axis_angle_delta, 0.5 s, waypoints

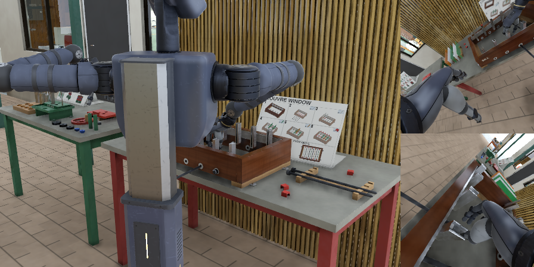R 541 -18 92, 6 -3 -100, 45 90 0, 18, tips 15 30 124, 24 63 126, 6 63 125, -10 40 65, -21 39 60. L 340 419 333, 0 0 -100, -95 30 0, 96, tips 15 12 123, 21 -106 124, 4 -106 125, -13 -107 122, -28 -104 102. Base. Camera -1161 -470 683, 92 28 -28, 29 -96 -1

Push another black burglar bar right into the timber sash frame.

right position: 0.1 -0.2 -3.9; rotation: -0.02 -0.72 -0.70 0.8; gripper: 1.8; thumb: 0.0 0.0 0.0; index: 0.0 0.1 0.0; middle: 0.0 0.1 0.0; ring: 0.0 0.0 0.0; little: 0.1 0.0 0.0
left position: 0.0 0.0 0.0
